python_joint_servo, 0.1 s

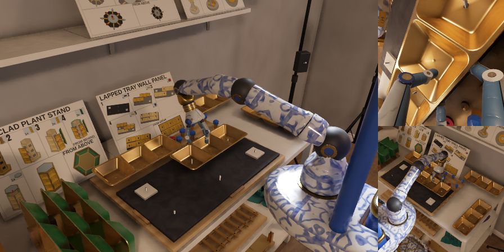R joints -13 66 -20 47 17 101 -3, 560 52 66, -52 -2 -85, 85 1 -52, 55, tips 0 -15 145, 40 23 147, -40 23 147. Torso joints 520. Base. Camera -186 932 810, 60 -63 -50, -72 -69 1
arm.servo_j([-0.221, 1.155, -0.341, 0.824, 0.294, 1.755, -0.054])
arm.gripper.move(0.055)
arm.move_thumb(0.000, -0.015, 0.145)
arm.move_index(0.040, 0.023, 0.147)
arm.move_middle(-0.040, 0.023, 0.147)
torso.move(0.520)
base.move(0.000, 0.000, 0.000)

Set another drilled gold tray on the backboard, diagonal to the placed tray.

arm.move_thumb(0.000, -0.017, 0.147)
arm.move_index(0.039, 0.023, 0.146)
arm.move_middle(-0.039, 0.023, 0.147)
